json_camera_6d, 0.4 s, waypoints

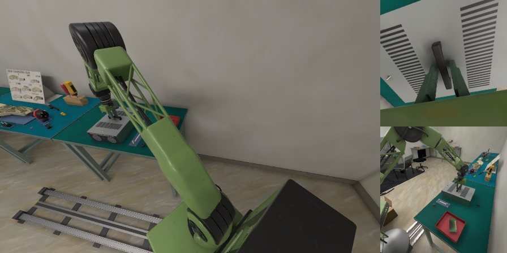R -564 -61 959, 0 74 67, -18 66 -73, 28. Camera 693, 0 -74 -67
{"arm": {"position": [-0.564, -0.061, 0.959], "rotation": [0.984, 0.120, -0.130, -0.176, 0.663, -0.728], "gripper": 0.028}}

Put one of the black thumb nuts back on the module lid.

{"arm": {"position": [-0.561, -0.087, 0.947], "rotation": [0.982, 0.129, -0.141, -0.191, 0.664, -0.723], "gripper": 0.042}}
